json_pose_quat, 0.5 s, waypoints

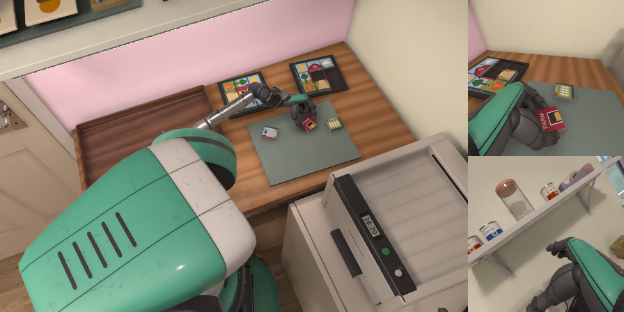R 518 -148 378, 60 78 -15, 79 -56 26, 96, tips 15 -12 123, 21 106 124, 4 106 125, -13 107 122, -28 104 102. L 362 547 27, 41 -47 -78, -76 -64 -1, 29, tips 15 -15 124, 14 -72 125, 7 -45 63, -10 -42 56, -22 -41 51. Base. Camera 152 -181 1096, -4 50 -87, 100 -4 -7
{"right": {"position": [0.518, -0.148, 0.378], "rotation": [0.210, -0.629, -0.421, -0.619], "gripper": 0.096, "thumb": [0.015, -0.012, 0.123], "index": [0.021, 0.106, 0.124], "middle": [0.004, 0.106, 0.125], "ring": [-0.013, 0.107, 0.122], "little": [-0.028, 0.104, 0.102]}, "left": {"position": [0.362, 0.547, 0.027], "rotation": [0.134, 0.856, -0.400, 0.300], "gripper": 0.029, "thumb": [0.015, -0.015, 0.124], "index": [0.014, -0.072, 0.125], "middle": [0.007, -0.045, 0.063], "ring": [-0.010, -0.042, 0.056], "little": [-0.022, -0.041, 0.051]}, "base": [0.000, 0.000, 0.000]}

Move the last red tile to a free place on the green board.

{"left": {"position": [0.362, 0.546, 0.023], "rotation": [0.134, 0.856, -0.400, 0.299], "gripper": 0.015, "thumb": [0.015, -0.014, 0.124], "index": [0.014, -0.071, 0.125], "ring": [-0.011, -0.042, 0.056], "little": [-0.021, -0.041, 0.051]}}
